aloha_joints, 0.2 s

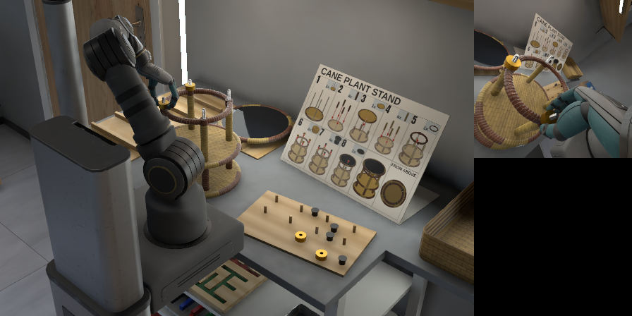R joints 71 -32 122 92 -6 88 117, 293 295 243, 0 0 -100, 43 -90 0, 23, tips 12 22 105, 19 57 106, 4 58 105. Torso joints 584. Base. Camera -671 -830 1005, 63 56 -53, 67 -74 1
[1.241, -0.550, 2.135, 1.603, -0.113, 1.536, 2.044, 0.28, 0.012, 0.022, 0.105, 0.019, 0.057, 0.106, 0.004, 0.058, 0.105, 0.584, 0.000, 0.000, 0.000]

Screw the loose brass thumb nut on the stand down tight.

[1.047, -0.282, 2.120, 1.867, -0.429, 1.235, 1.839, 0.32, 0.012, 0.020, 0.105, 0.019, 0.059, 0.106, 0.004, 0.060, 0.105, 0.584, 0.000, 0.000, 0.000]
